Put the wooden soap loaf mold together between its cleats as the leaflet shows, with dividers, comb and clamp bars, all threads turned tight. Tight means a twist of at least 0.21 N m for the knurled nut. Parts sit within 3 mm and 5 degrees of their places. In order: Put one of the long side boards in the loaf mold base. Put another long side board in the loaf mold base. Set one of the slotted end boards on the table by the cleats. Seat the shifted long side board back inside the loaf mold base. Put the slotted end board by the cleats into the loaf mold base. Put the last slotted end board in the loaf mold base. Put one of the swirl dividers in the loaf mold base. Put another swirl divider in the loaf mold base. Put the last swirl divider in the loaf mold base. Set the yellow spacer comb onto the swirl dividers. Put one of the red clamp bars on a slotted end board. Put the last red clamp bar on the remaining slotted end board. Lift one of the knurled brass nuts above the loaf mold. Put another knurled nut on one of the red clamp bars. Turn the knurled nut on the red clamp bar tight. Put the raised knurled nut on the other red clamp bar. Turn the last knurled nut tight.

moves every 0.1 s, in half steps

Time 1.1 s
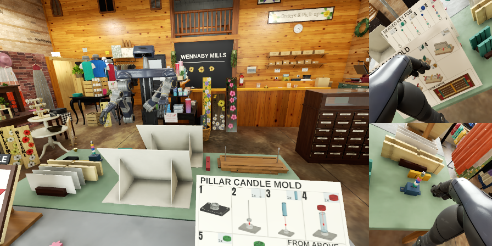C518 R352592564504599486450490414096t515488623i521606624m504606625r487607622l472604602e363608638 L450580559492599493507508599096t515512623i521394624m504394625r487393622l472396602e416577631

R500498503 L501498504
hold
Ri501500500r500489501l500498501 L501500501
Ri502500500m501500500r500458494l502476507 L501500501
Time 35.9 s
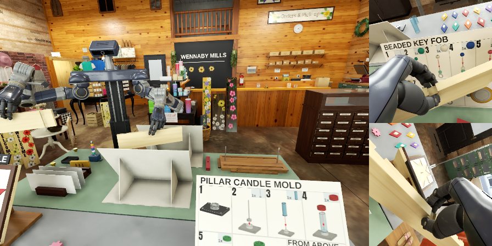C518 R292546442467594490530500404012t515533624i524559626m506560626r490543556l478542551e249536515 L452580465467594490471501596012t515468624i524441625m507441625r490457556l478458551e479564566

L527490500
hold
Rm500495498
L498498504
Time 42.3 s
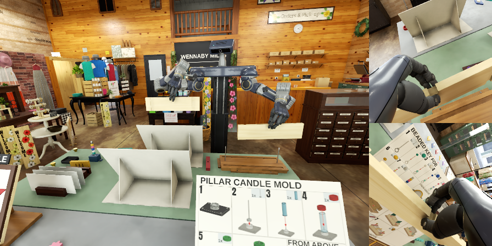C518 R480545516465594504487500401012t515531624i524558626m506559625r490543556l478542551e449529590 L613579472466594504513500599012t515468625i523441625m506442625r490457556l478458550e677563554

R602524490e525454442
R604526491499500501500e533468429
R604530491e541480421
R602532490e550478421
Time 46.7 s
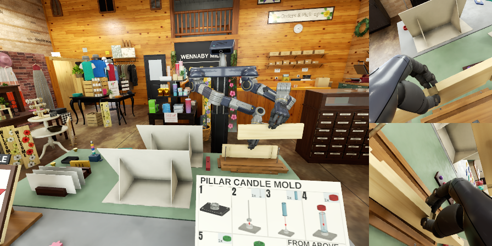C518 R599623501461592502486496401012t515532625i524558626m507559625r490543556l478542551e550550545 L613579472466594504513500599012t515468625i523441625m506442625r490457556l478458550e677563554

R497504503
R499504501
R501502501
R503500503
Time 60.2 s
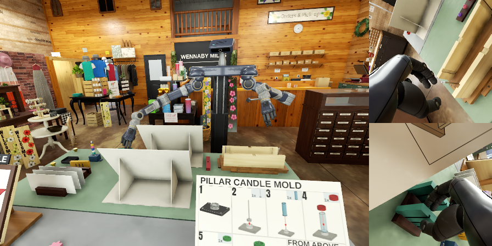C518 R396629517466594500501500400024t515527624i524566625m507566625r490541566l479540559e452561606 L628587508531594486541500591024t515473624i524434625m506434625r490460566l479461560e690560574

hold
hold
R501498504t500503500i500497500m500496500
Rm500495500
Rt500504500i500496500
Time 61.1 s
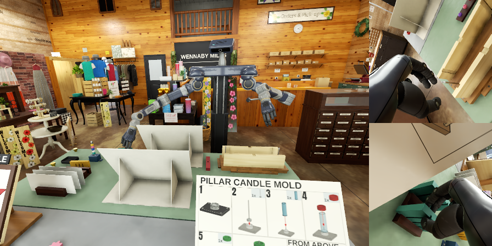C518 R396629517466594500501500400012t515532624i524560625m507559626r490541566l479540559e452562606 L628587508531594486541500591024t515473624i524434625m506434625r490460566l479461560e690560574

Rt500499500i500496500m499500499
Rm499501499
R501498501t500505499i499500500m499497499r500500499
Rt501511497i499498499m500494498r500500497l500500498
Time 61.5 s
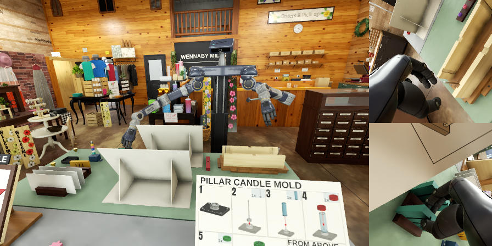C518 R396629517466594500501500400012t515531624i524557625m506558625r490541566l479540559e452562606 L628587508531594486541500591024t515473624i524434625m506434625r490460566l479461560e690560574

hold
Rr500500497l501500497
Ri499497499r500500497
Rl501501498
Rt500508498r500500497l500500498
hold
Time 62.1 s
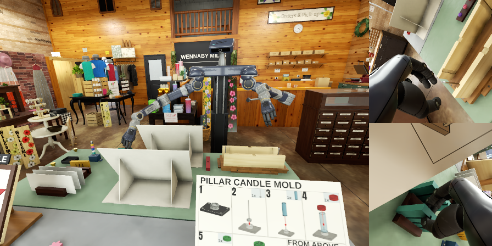C518 R396629517466594500501500400010t516533624i523558625m507557625r490541561l479540555e452562606 L628587508531594486541500591024t515473624i524434625m506434625r490460566l479461560e690560574

R501494501i500497499r500501497l500500498
R501478501
R501458501e488474508
R503436503m499494498r500501498l500501498e484462512
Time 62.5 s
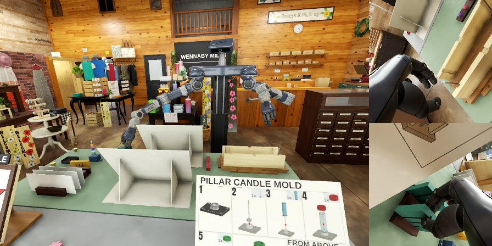C518 R396625517466594500501500400010t515533624i524558625m507557625r490541558l479540553e451559607 L628587508531594486541500591024t515473624i524434625m506434625r490460566l479461560e690560574

R503420503e484460512
R501412501e485456511
R503410500r499501499l500501499e487454509
R501410501e488450508
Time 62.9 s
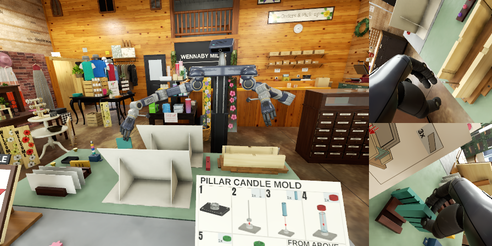C518 R396607517465594500501500400010t515532624i524558625m506557626r490542557l478541551e448549611 L628587508531594486541500591024t515473624i524434625m506434625r490460566l479461560e690560575

R503410500 L501500501
R504412499
R509416495500498500500
R522428482500496500500
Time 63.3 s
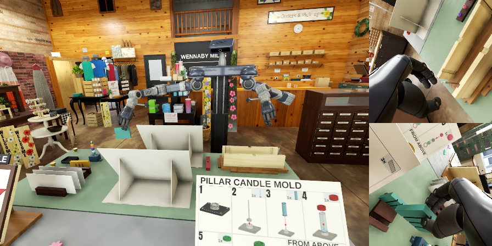C518 R397588516465594499502500400010t515532624i524558625m506557626r489543556l478542551e446540612 L628587508531594486541500591024t515473624i524434625m506434625r490460566l479461560e690560574

R538440465500492500500e498466477
R553456446500488500500e500468465
R566470433500486500500
R572476428500484500500
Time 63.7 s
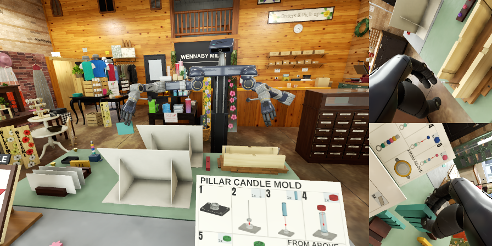C518 R407579505466594497510500400010t515532624i524558625m506557626r489543556l478542551e446534605 L628587508531594486541500591024t515473624i524434625m506434625r490460566l479461560e690560574

R575476428500484500500
R578478431500484500500
R579478432500484500500e515484443
R582480435499482501500e514486441
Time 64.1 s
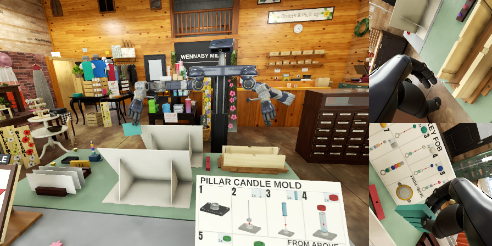C518 R424574489467594493522501402010t515532624i524558625m506557626r489543556l478542551e448531593 L628587508531594486541500591024t515473624i524434625m506434625r490460566l479461560e690560574

R585480435499482501500e518490440
R589484440500482500500e521490443
R591486446500482500500t499508498i500498499m500494497e522492444
R592488453500482500500e523494449
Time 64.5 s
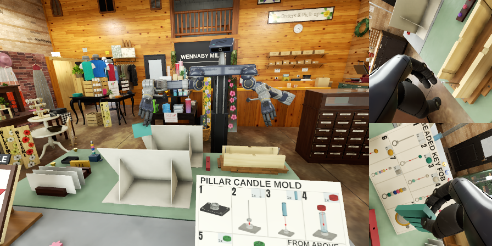C518 R443571475467594488535501406010t515532624i524558625m506557626r489543556l478542551e452529581 L628587508531594486541500591024t515473624i524434625m506434625r490460566l479461560e690560575

R595488459500482500500e525496450
R599490463500480500500e524498459
R603492470497480500500e521496461 L500498503500502500500
R604498480499480499500e520498468
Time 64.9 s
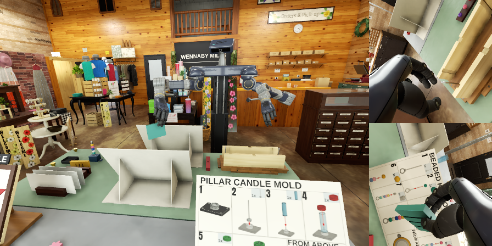C518 R462569467469594485547501412010t515532624i524557625m506557626r489543556l478542551e457528573 L628587508531594485542500591024t515473624i524434625m506434625r490460566l479461560e690560575

R605502487500480500500e521500470
R606504494500482500500e520504471
R606506503500482500500e518500475 L501498501
R606508509500482500500
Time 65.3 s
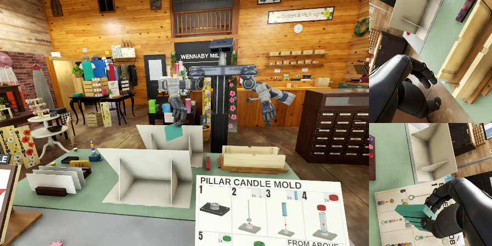C518 R488570464472594480561501420010t515532624i524557625m506557626r489543556l478542551e461527567 L628587508531594485542500591024t515473624i524434625m506434625r490460566l479461560e690560575

R605512517500482500500
R604510521499482499500e515500481
R602514525499482499500
R601516530500482500500
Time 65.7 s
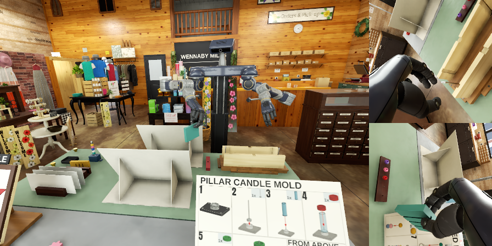C518 R511573467475594476571501429010t515532624i524557625m506557626r489543556l478542551e464528563 L628587508531594485542500591024t515473624i524434625m506434625r490460566l479461560e690560575

R603518532500482500500
R600518535500484500500e522498477
R599518537500484500500e525498474
R595518538500484500500e528500474
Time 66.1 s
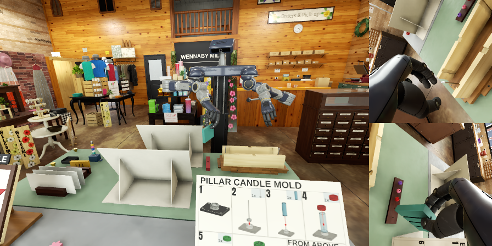C518 R534578474478594473579501439010t515532624i524557625m506557626r489543556l478542551e469528558 L628587508531594485542500591024t515473624i524434625m506434625r490460566l479461560e690560575

R589518538501486499500 Le499500496
R571512530501488499500
R550506522500492500500
R525508515500496500500
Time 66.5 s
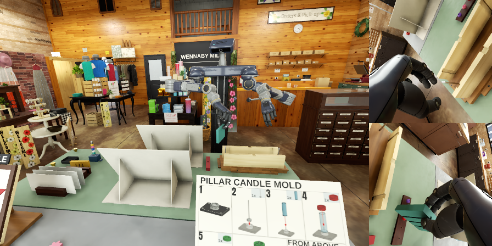C518 R550581481480594472584501446010t515532624i524557625m506557626r489543556l478542551e474528554 L628587508531594485542500591024t515473624i524434625m506434625r490460566l479461560e690560575

hold
hold
hold
hold
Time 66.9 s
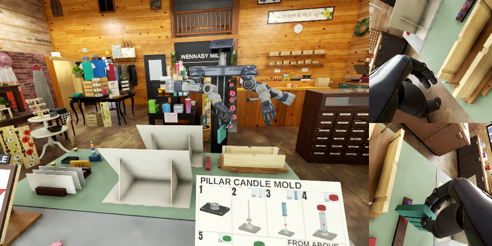C518 R551581481481594472585501447010t515532624i524557625m506557625r489543556l478542551e474528553 L628587508531594485542500591024t515473624i524434625m506434625r490460566l479461560e690560575

hold
R496498501
hold
Ri500499500m500493497
hold
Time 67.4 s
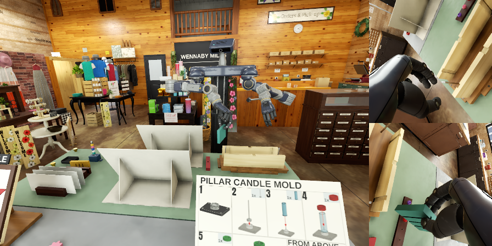C518 R550581481481594472585501447010t515532624i524557625m506557625r489543556l478542551e474528554 L628587508531594485542500591024t515473624i524434625m506434625r490460566l479461560e690560575

hold
B500500504
B500500515
B500500530
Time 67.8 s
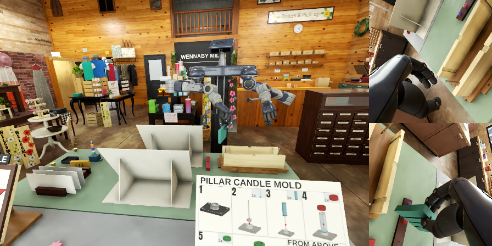C518 R553581480482594471586501449010t515532624i524558625m507557626r489543556l478542551e476528552 L630587509531594486540500591024t515473624i524434625m506434625r490460566l479461560e691560577

B500501544
B499501556
B499501564
B499501569
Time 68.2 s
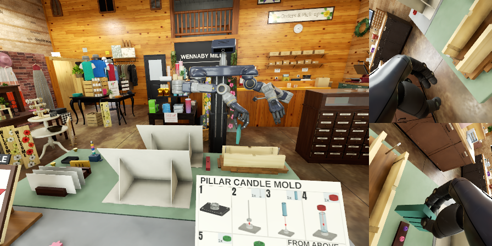C518 R577581479486594469593501463010t515532624i524558625m507557626r489543556l478542551e489528537 L649587519533594491525500597024t515473624i524434625m506434625r490460566l479461560e698560596

B499501569
B499500565
B500500557
B500500546
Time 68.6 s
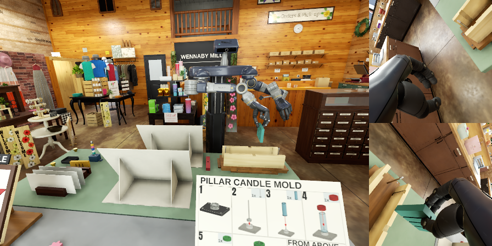C518 R606581483493594467598501482010t515532624i524558625m507557626r489543556l478542551e509528522 L669587536534594498506500600024t515473624i524434625m506434625r490460566l479461560e701560621

B500501532
B500500517
hold
hold
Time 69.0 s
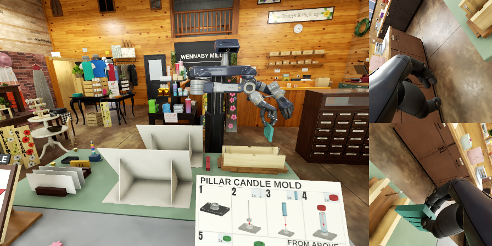C518 R616581485495594466599502488010t515532624i524558625m507557626r489543556l478542551e515528518 L674587542534594500499500600024t515473624i524434625m506434625r490460566l479461560e701560629

hold
hold
hold
R501500504
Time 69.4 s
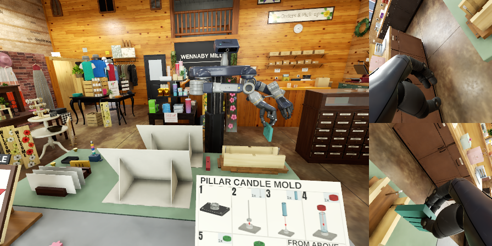C518 R615581484495594466599501488010t515532624i524558625m507557626r489543556l478542551e515528518 L674587542534594500499500600024t515473624i524434625m506434625r490460566l479461560e701560629

R508512506
R519526509497500500500
R533542513494502500500
R543554517493502501500
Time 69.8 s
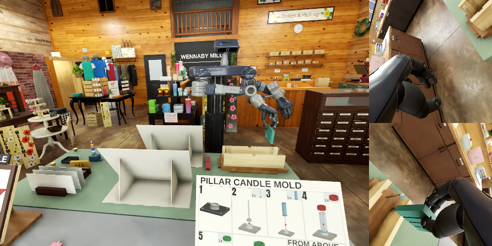C518 R619587486495593465599501488010t515532624i524558625m507557626r489543556l478542551e519531517 L674587542534594500499500600024t515473624i524434625m506434625r490460566l479461560e701560629

R546560520493500501500e551522494
R546558520493500501500
R536546516
R525532512496500498500
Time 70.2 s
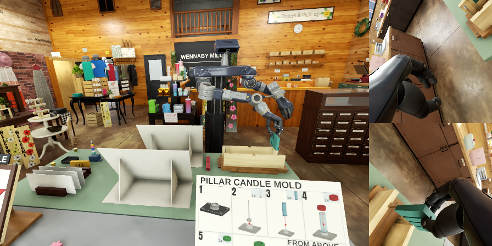C518 R629600489493592461599502487010t515532624i524558625m507557626r489543556l478542551e530536516 L674587542534594500499500600024t515473624i524434625m506434625r490460566l479461560e702560629

R510516507
hold
Rt501508498
R499498501
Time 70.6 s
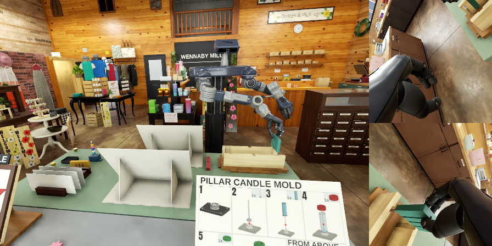C518 R631602490494591459599501487010t515532624i524558625m507557626r489543556l478542551e532538516 L674587542534594500499500600024t515473624i524434625m506434625r490460566l479461560e702560629

hold
R499502501
R497506503
R496510501499500501500
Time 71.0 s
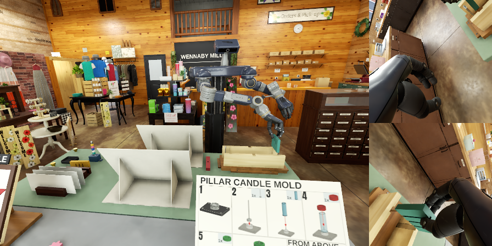C518 R631603490494591459599501487010t516532624i524558625m507556625r489543556l478542551e532539516 L674587542534594500499500600024t515473624i524434625m506434625r490460566l479461560e702560629

R494510503
R497510503
R497508503
R496508501
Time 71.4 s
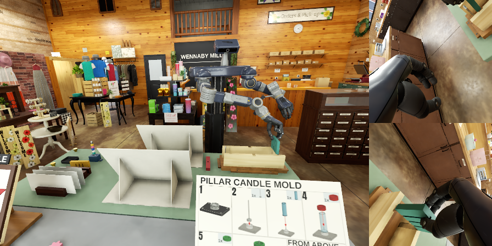C518 R631605490493591459599502487010t516532624i524558625m507556625r489543556l478542551e532540516 L674587542534594500499500600024t515473624i524434625m506434625r490460566l479461560e702560629

R496506501
R497508503t499508498m499494497
R497510503
R499508501
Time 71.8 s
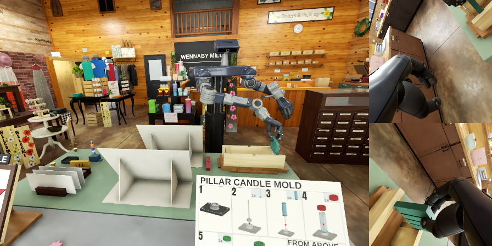C518 R631607490493591459599502487010t516532624i524558625m506556625r489543556l478542551e532542516 L674587542534594500499500600024t515473624i524434625m506434625r490460566l479461560e702560629

R499504501
hold
hold
hold
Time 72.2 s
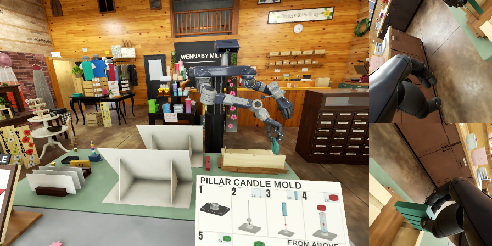C518 R631608490493591459599502487010t516532624i524558625m506556625r489543556l478542551e532542516 L674587542534594500499500600024t515473624i524434625m506434625r490460566l479461560e702560629

hold
hold
hold
hold
